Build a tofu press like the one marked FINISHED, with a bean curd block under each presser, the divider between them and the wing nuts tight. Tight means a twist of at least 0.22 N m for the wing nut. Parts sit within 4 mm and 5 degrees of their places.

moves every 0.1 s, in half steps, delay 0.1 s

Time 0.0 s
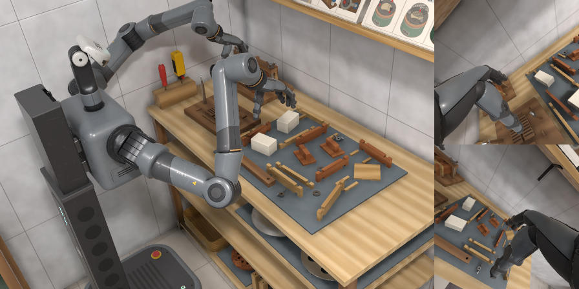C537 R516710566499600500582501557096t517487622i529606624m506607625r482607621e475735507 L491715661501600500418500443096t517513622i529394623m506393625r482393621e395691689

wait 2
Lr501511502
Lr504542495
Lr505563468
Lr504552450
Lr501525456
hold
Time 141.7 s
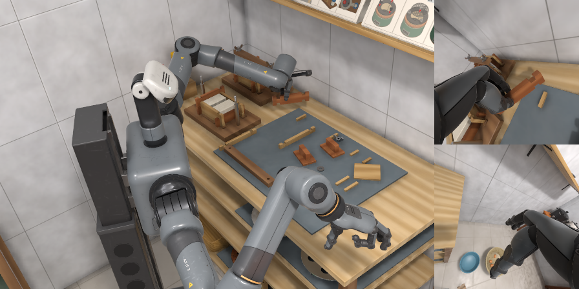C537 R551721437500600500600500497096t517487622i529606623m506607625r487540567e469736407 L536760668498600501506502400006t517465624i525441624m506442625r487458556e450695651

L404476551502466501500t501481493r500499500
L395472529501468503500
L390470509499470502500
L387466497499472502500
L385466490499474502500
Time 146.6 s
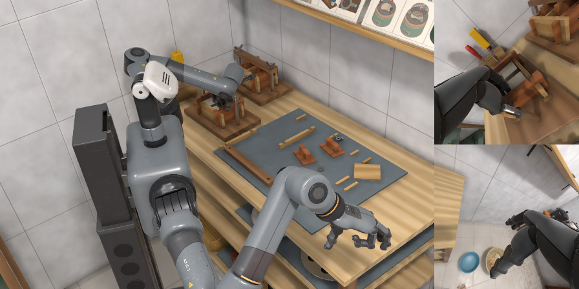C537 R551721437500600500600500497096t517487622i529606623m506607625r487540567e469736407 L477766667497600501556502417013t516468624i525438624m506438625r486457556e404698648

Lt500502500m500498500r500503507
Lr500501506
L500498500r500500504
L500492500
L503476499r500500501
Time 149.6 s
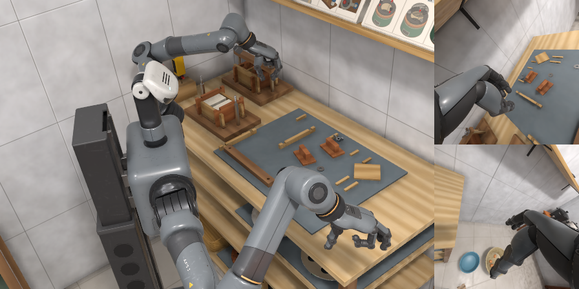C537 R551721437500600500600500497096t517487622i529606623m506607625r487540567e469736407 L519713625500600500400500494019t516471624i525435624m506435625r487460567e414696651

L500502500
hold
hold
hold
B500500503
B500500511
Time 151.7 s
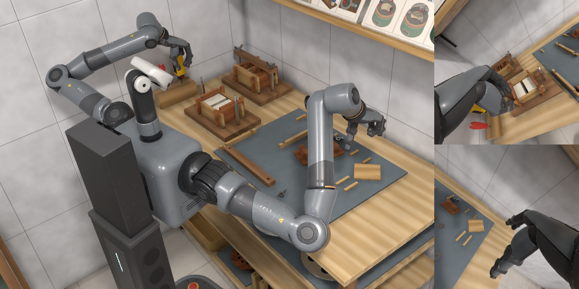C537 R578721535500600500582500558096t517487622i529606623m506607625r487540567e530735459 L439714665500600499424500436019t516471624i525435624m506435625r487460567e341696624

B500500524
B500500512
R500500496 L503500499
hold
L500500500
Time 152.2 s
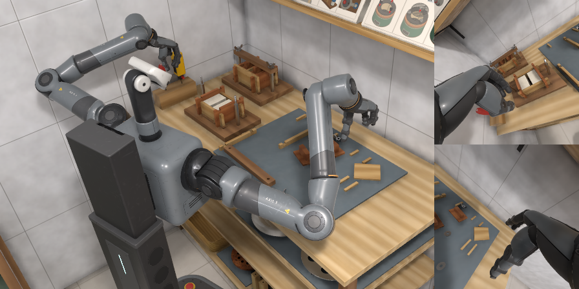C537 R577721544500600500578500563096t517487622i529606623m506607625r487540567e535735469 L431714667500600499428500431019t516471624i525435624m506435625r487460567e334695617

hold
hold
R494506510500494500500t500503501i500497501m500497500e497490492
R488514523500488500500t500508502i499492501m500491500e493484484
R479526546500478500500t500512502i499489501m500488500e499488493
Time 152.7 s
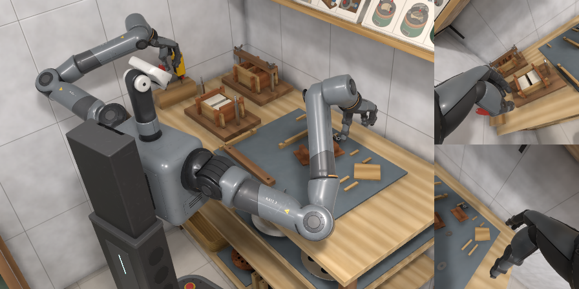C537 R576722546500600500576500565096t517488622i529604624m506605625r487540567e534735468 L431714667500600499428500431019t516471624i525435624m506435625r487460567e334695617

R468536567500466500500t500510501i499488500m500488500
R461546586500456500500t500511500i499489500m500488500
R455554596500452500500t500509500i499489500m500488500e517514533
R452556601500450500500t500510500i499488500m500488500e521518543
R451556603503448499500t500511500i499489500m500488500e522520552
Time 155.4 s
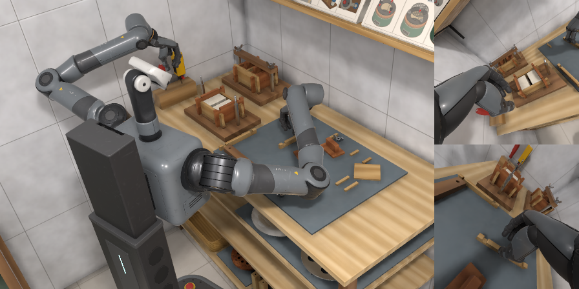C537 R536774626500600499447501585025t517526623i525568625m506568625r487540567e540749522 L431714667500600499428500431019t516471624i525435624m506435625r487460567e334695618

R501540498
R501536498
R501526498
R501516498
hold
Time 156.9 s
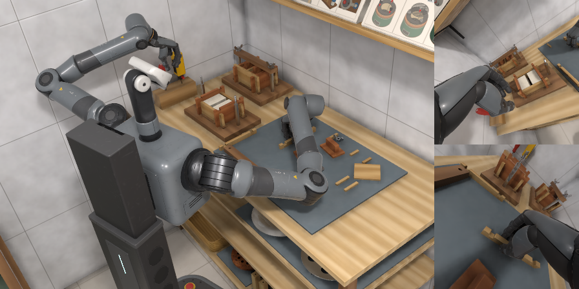C537 R537784625499600499447501585009t517533624i525558625m506559625r487540567e538752521 L431714667500600499428500431019t516471624i525435624m506435625r487460567e334695617

Rt502515495i500494497m500494497r500500497
R500500500t502521492i499492496m500491496
R500494500t502519493i499491496r500500497
R500486500i499490496m500491496r500500497
R500476500r500500497
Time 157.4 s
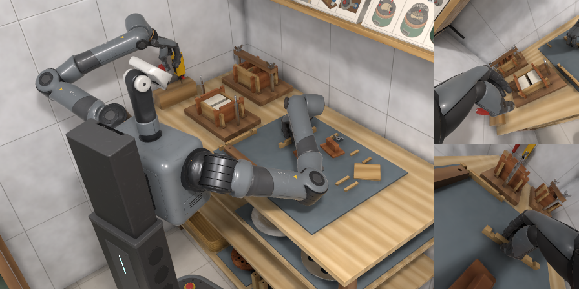C537 R537784625499600499447501585006t517535623i525558624m506558624r487540563e538752521 L431714667500600499428500431019t516471624i525435624m506435625r487460567e334695618

R500470500r500500497
R500472500
R500478500r500501497
R500488500
hold
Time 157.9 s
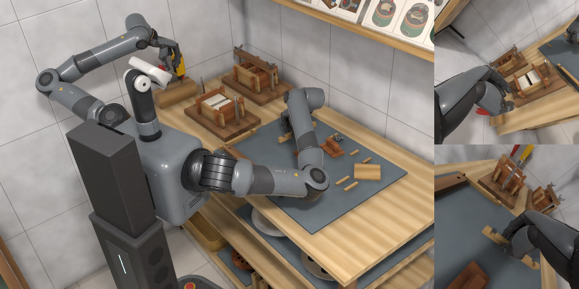C537 R537777625499600499447501585006t517535623i525558624m506558624r487541559e539750522 L431714667500600499428500431019t516471624i525435624m506435625r487460567e334695618

Rr500501498
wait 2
R494488498496502505500
R489474495490504509500
R480454490481510514500
R471434486473516519500
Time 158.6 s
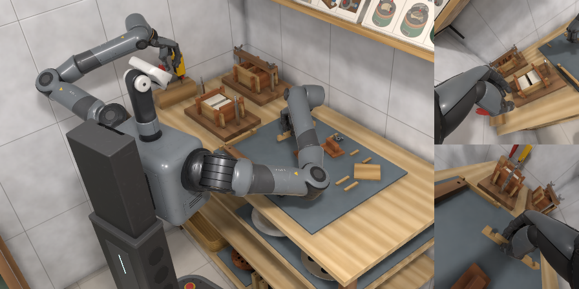C537 R535774625496600495448502585006t517535623i525558624m506558624r487542556e540749523 L431714667500600499428500431019t516471624i525435624m506435625r487460567e334695618

R464416483465520527500
R460408482459522531500 L503500499t500502500i500498500m500498500
R459404479457522532500 L512496498502504496500t500506500i501495500m500494500
R457406478457522532500e504448534 L526492495502510490500
R461418480457522530500e507440520 L548486487503518482500
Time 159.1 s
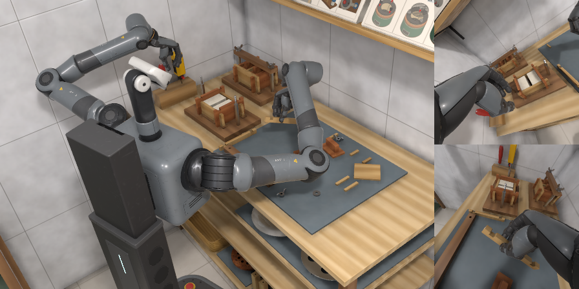C537 R525752619470589466461521590006t517535623i525558624m506558624r487542556e541738532 L432713667501600500427501432023t516473624i525434624m506433625r487460567e334695618

R468432483457522530500e508436512 L572480482505524476500
R478456491457522532500e503450514 L592476475508530471500i500499500
R486478497457524532500 L605478469508536464500
R491496501457524532500 L607484459507538462500
R492504503459522533500 L605490450507538462500
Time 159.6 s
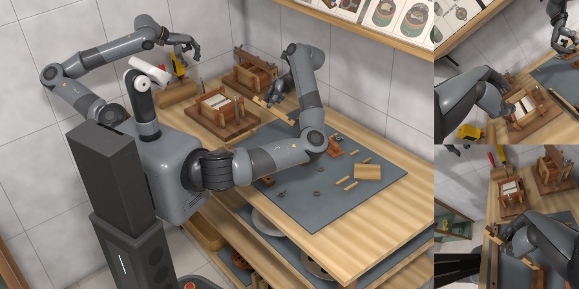C537 R516735614440557444470548582006t517535623i525558624m506558624r487542556e542725537 L454708661525597502415523452030t516477624i526430625m506430625r487460567e339692622

R493508501459522531500 L601496442509536463500
R492508499457522530500 L601502437509536463500
R492508499457522530500 L602504436507536462500
R493510501457524530500 L601506433507536462500e560488539
R495510502457524530500 L595510435508536464500e568486539
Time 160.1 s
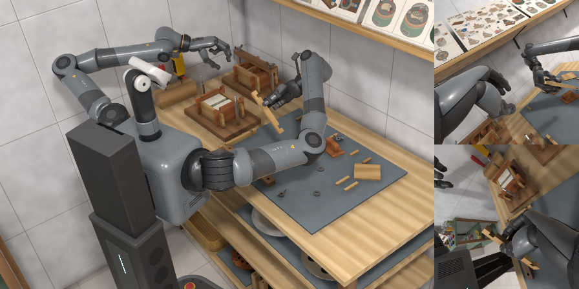C537 R513735614418513445468570564006t517535623i525558624m506558624r487542556e540730539 L483706646555583496417554485031t516477624i526430625m506430625r487460567e349689630

R498512504457522530500 L584518437506534468500e573478532
R504514510459522531500 L556538441504526474500e560472518
R510518517459522531500 L529558445503518482500e544478509
R514520523457522530500 L510572454502508490500
R519522527457524530500 L502580462
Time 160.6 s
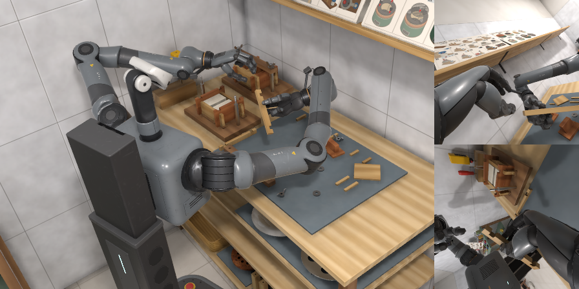C537 R514737617411470467458581540006t517535623i525558624m506558624r487542556e540736536 L503714630572568483433574509031t516477624i526430625m506429625r487460567e365683638

R521522528457524530500 L511572472
R521524528457522530500 L524556479
R518520525463520528500e491530494 L522538488
R515516521469518524500e489538491 L516520493
R509510515479512515500e490530492 L508506497501500498500
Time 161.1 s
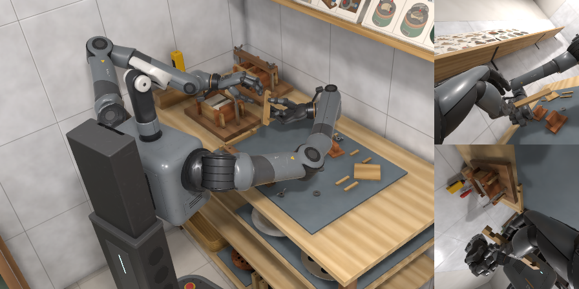C537 R519742626420440503441579518006t517535623i525558624m506558624r487542556e538743536 L507731623573567482434574510031t516477624i526430625m506429625r487460567e376681640

R503506508487506510500e493520497 L501502498
R501502503494504504500
R500500500497502501500e496510498
R500500500
hold
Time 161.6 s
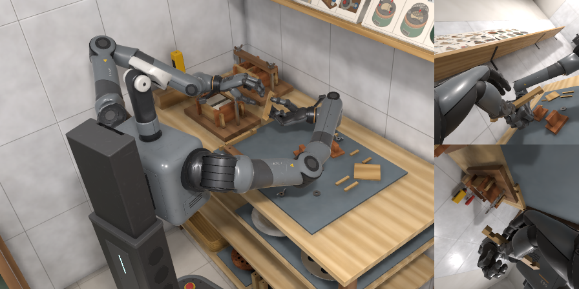C537 R521743629426435516436576512006t517535623i525558624m506558624r487542556e536748535 L508732623573566483435575510031t516477624i526430625m506429625r487460567e378681641

hold
L505504498
L512510496502500501500
L521520496
L528528494502500501500
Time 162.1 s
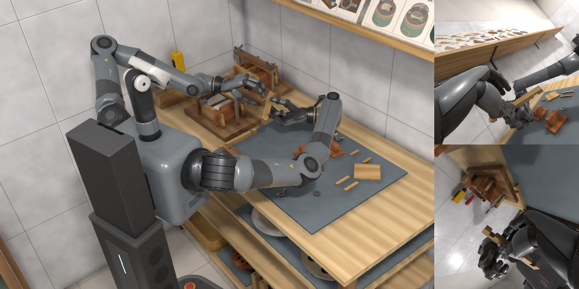C537 R521743629426435516436576512006t517535623i525558624m506558624r487542556e536748535 L509733622573566483434575511031t516477624i526430625m506429625r487460567e380680641

L529530492
L526526493502500501500
L519516495
L510508497
L503504499
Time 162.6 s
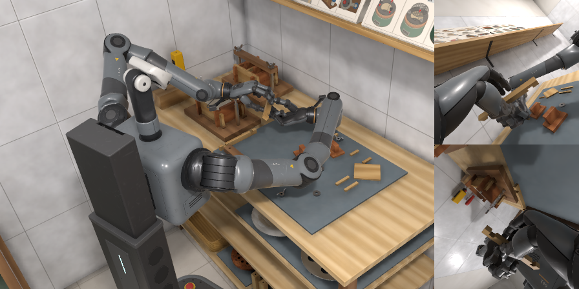C537 R521744629426435516436576512006t517535623i525558624m506558624r487542556e536748535 L516740621572567484434574512031t516477624i526430625m506429625r487460567e390681642

hold
hold
Lt500496500i500502500m500504500
Lt500494500i500504500m500506500
Li500504500m500506500
Lt500495500i500505500m500506500
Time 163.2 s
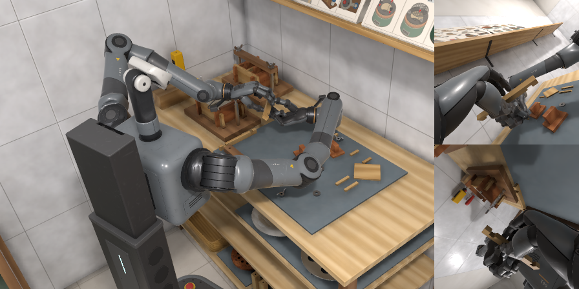C537 R521743629426435516436576512006t517535623i525558624m506558624r487542556e536748535 L517740621572567484434574512025t516474624i525431625m506433625r487460567e391681642

Lt500496500i500505500m500506500
Lt500495500i500505500m500506500
Lt500495500i500505500m500506499
Lt500495500i500505500m500506499
Lt501500500i500505500m500501499
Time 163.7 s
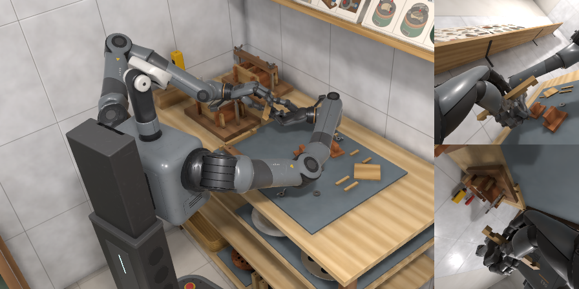C537 R521743629426435516436576512006t517535623i525558624m506558624r487542556e536748535 L517740621572567484434574512011t516467624i525439625m506441625r487460567e391681642

Li500505500
Lt501494498i500501499m500503498
Lt501485496i500504498m500507498r500500498
Lt502479493i499507497m500510496r500500497
Lt502478492i499509496m500511495
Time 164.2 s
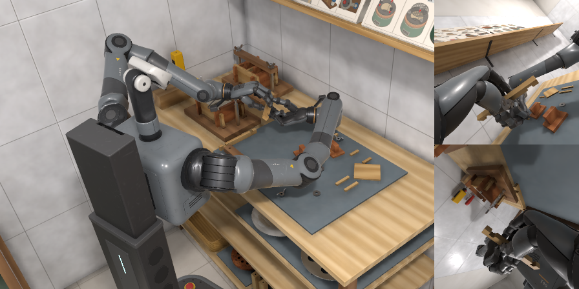C537 R521743629426435516436576512006t517535623i525558624m506558624r487542556e536748535 L517740621572567484434574512008t517466624i525442624m506442625r487460566e391681642

Lr500500497
Lt502480493r500500497
Li499509497
Lr500500497
hold
Rt501513496i499492498m500493497r500501500
Rt500504499i500497499m500498499 Lr500499498
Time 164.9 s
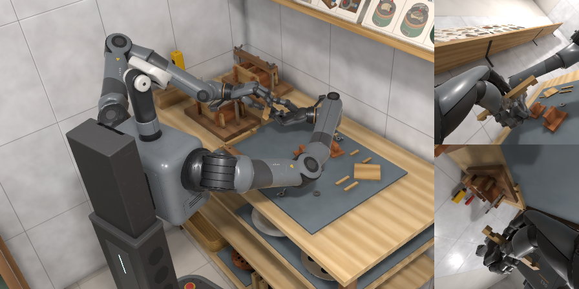C537 R521743629426435516436576512006t517535623i525558624m506558624r487542556e536748535 L517740621572567484434574512006t516465624i524442624m506442625r487460560e391681642

Rt500499500i500501500m500501500r500499500
Rt500499500m500501500r500499500
Rt500498500i500502500m500502500 Lr500499498
Rt500498500i500502500m500502500
Rt500494500i501506500m500507500r500500502
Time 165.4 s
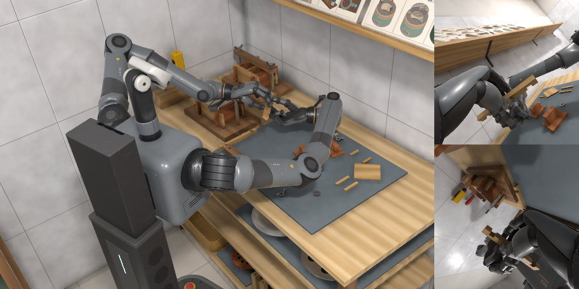C537 R521744629426435516436576512011t517533623i525560625m506560624r487542556e536748535 L517740621572567484434574512006t516465624i524442624m506442625r487458558e391681642

Rt500495500r500499505
Rr500500506
Ri500502500r500499506
Rr500499505
R504502500r500499504
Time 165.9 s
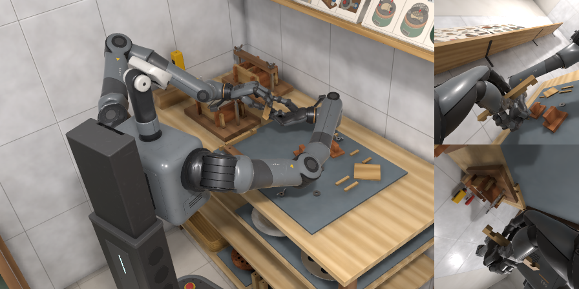C537 R521743629426435516436576512022t516527623i525566625m506567624r487541562e536748535 L517740621572567484434574512006t516465624i524442624m506442625r487458556e391681642

R510508497
R519516495
R527524492
R533530492
R533530492
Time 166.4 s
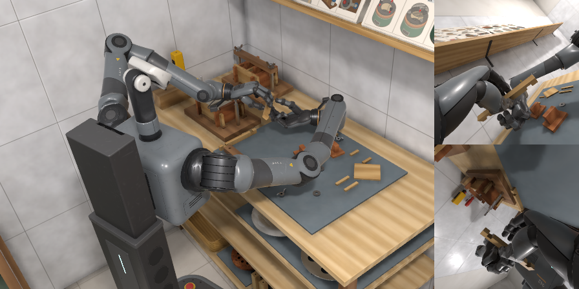C537 R525747628426435516436576512023t516527623i525567625m506567624r487540566e535748537 L517740621572567484434574512006t516465624i525442624m506442625r487458556e391681642

R526522495
R517514496
R507506499
R503502499
hold
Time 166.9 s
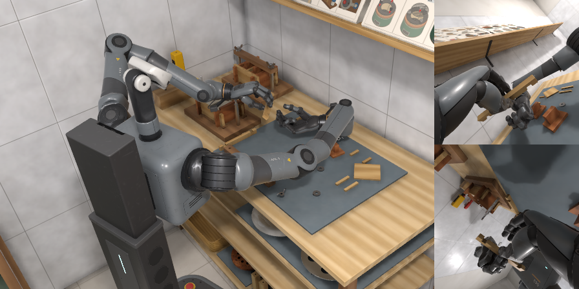C537 R531752627426435516436576512023t516527623i525567625m506567624r487540566e534745542 L517740621572567484434574512006t516465624i525442624m506442625r487458556e391681642

hold
R490496494503498497500t500502500i500497500m500497500 L504496512499498502500
R477494487509494493500t501503500i500498500m500499500 L507492531500496506500
R458490476519490486500t501509498i500495499m500496499r500500498 L512486557500492511500
R438484466527486481500t500501500i500499500m500499500r500500501 L515482580498486514500
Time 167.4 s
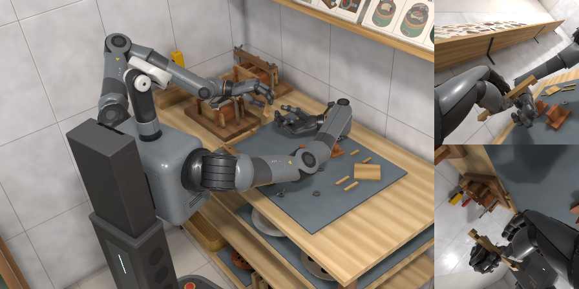C537 R528752625423437510438577514019t517529623i525565625m506565624r487540566e534747540 L518739626570569485431572510006t516465624i525442624m506442625r487458556e391681642

R422480458533482477500t500506499i500496499m500496499r500500499 L513480600497482518500
R416480457539480473500t500496501i500501500m500500501r500500501 L508478613497478523500
R427484468543478470500t500497501 L492480615497474529500
R444490484543476470500e505490504 L472484612497472533500
R464496505542476472500m500501500 L455488611496468535500
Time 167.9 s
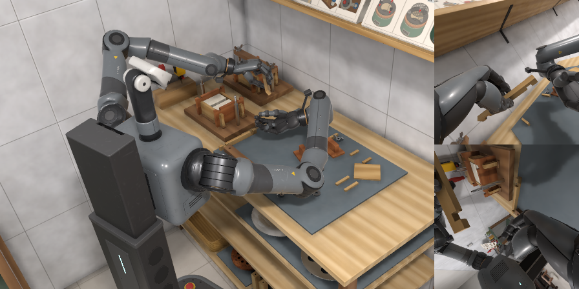C537 R508748613412459477453582534016t517530623i525563624m506563625r487540566e537752528 L518735654556583494417556492006t516465624i525442624m506442625r487458556e391677640

R479502520540478471500 L442490610498466538500
R487506527541478469500 L436494605498466538500
R489506526543478470500 L434502598498466538500e512472477
R488506525542478472500 L433520579498466538500e509486489
R487508527540480471500 L431544558496468535500e507492494
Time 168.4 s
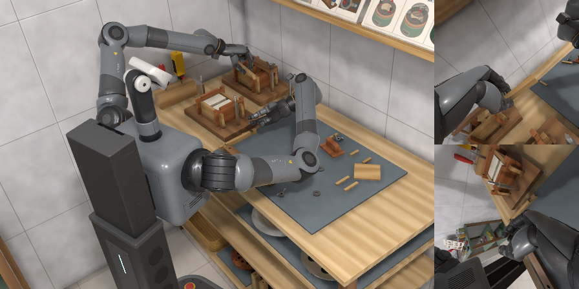C537 R503750618414499449465574557018t517530624i525564624m506564625r487540566e535746539 L500734682525597503410524464006t516465624i525442624m506442625r487458556e392666632

R488506525541480469500 L433566533498472532500e506496496
R488506523543478470500 L437582511498478527500e504500500
R488506523542478472500 L452580502499484519500e504508506
R486506524542478472500 L470568501500490511500e504514512
R487508523543478470500 L486548498500496506500e502514512
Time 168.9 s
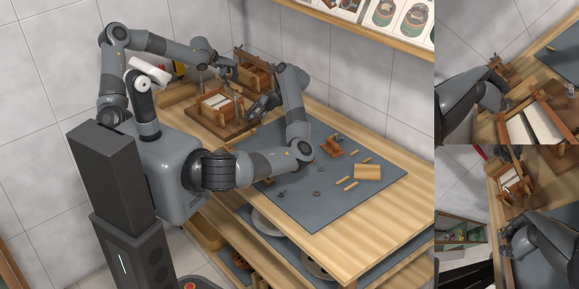C537 R500754624431542441469556577018t517530624i525564624m506564625r487540566e533741546 L484753689501600502417502444006t516465624i525442624m506442625r487458556e393666632

R487508521541480469500 L494528498e501512509
R487506521540480471500 L499512497e497510507
R485506520542478472500 L501504498e493508508
R484510519542478472500 Le494506504
R485512520542478472500
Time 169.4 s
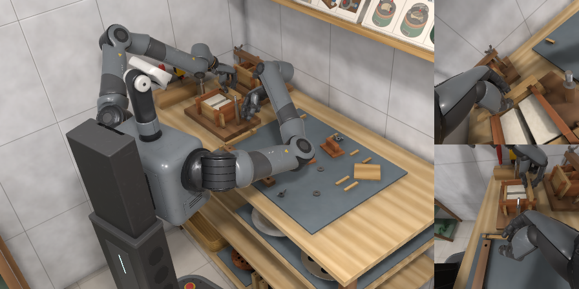C537 R497758631459579455464531588018t517530624i525564624m506564625r487540566e533740547 L482759688499600502417500443006t516465624i525442624m506442625r486458556e393670635

R485516520540478471500
R484518519540480471500
R482524517540480471500
R484532517538480475500
R488536514530484480500
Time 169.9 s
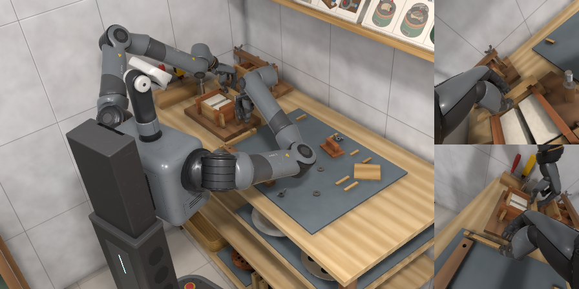C537 R493764637489598485451508587018t517530624i525564624m506564625r487540566e533744544 L482759688499600502417500444006t516465624i525442624m506442625r487458556e393670635

R490536509521488485500
R494528504512494492500
R497520501506498496500
R500510500
R500504500
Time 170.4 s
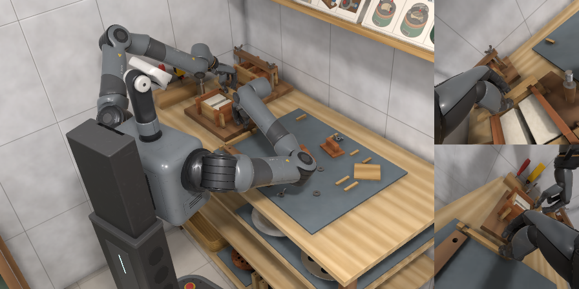C537 R492772640499600499445500584018t517530624i525564624m506564625r487540566e533749540 L482759688499600502417500444006t516465624i525442624m506442625r487458556e393670635

hold
hold
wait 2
L501502498e493506506
L503504499e492512510
L503508499e494512509
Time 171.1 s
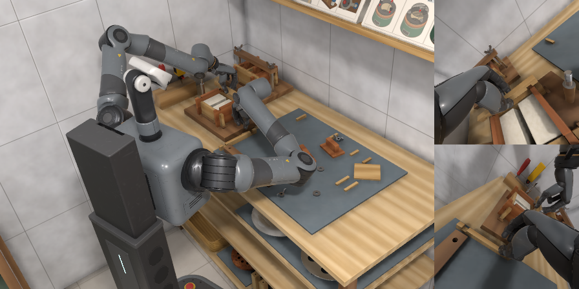C537 R492772640499600499445500584018t517530624i525564624m506564625r487540566e533750540 L483759688499600502417500444006t516465624i525442624m506442625r486458556e392671636

L503514497e499512508
L503518497e498514510
L503520499e498514510
L500520500e498516510
L500514500e494514509
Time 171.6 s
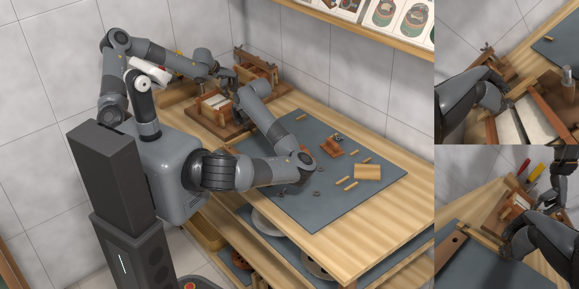C537 R492772640499600499445500584018t517530624i525564624m506564625r487540566e533749540 L483764688499600502417500444006t516465624i525442624m506442625r487458556e391674638

L500510500e493514508
Le491512507
hold
hold
hold
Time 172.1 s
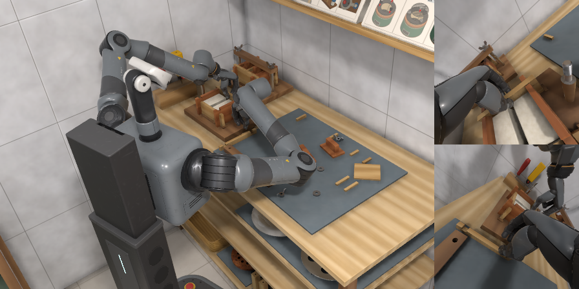C537 R492772640499600499445500584018t517530624i525564624m506564625r487540566e533750540 L483765688499600502418500443006t516465624i525442624m506442625r487458556e390677640

R501508498 Li499510496m500510496r500499500
R501518498
R501530498502500501500
R501540498
R501542498
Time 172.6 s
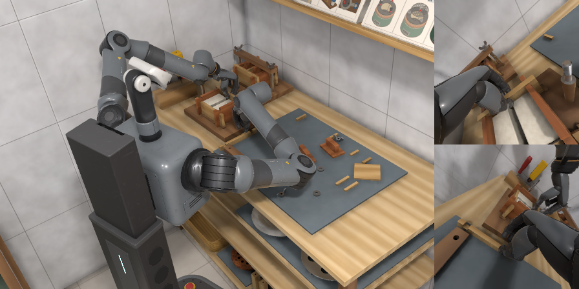C537 R492777640498600500445499584018t517530624i525564624m506564625r487540566e533751539 L483765688499600502418500443006t516465624i524442624m506442625r486457556e390677640

R499538497
R499528497
R500516500500498500500
hold
hold
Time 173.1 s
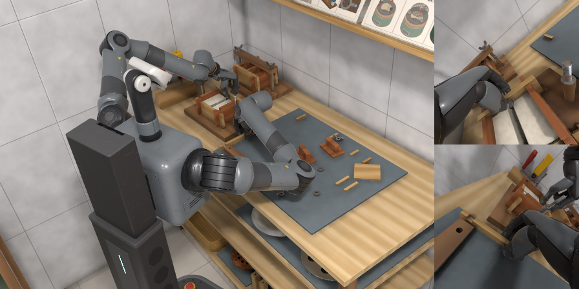C537 R492784639498600500445499583018t517530624i525564624m506564625r487540566e532755537 L483765688499600502418500443006t516465624i524442624m506442625r486457556e390677640

hold
Rt500505500i500496500m500495500
hold
Rt500505500m500495500
Rt500505500i500496500m500495500
Rt500500499m500499500
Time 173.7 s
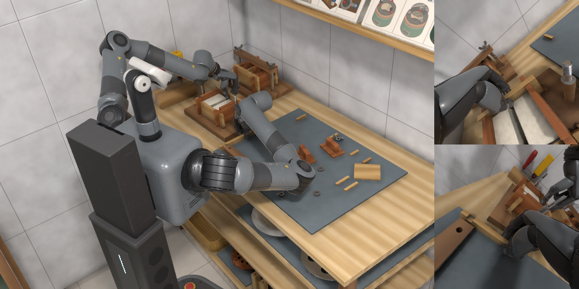C537 R492784639498600500445499583010t517533624i525560624m506560625r487540566e531755537 L483765688499600502418500443006t516465624i524442624m506442625r486457556e390677640

Rt500502499i500501500m500498499
Rt501510497i500498499m500496498r500500499
Rt502517495i500495498m500492497r500500497
Rt502521493i499491497m500490496
Rt502519493m500490495r500500497
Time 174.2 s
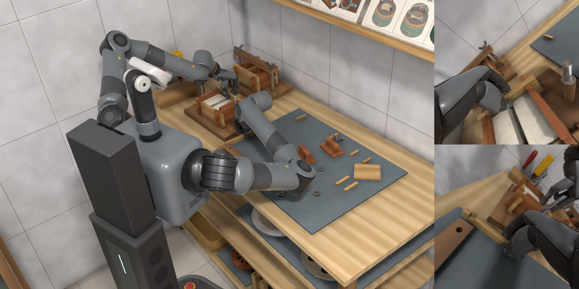C537 R492784639498600500445499583007t517536623i525560624m506559625r487540565e531755537 L483765688499600502418500443006t516465624i524442624m506442625r486457556e390677640

R498496499i499490496m500490495r500500497
R498490499r500500497
R500482500r500500497
R500472500
R500470500r500501497
